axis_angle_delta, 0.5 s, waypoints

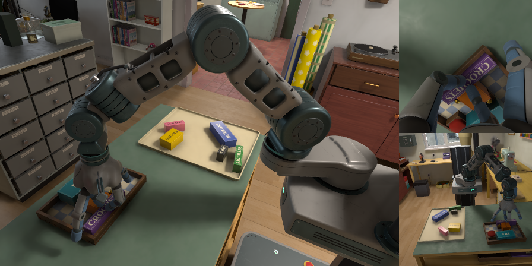R 584 316 61, 1 0 -100, 100 5 1, 7, tips 0 -12 156, 99 0 155, 0 15 156, -98 0 155. Base. Camera 229 616 605, 29 -76 -58, -91 -41 8

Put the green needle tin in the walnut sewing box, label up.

position: -0.1 -0.1 0.7; rotation: 0.05 1.00 0.07 0.6; gripper: 3.3; thumb: 0.0 -1.4 0.1; index: 2.4 0.0 -1.7; middle: 0.0 1.1 0.1; ring: -2.5 0.0 -1.7
base: 0.0 0.0 0.0
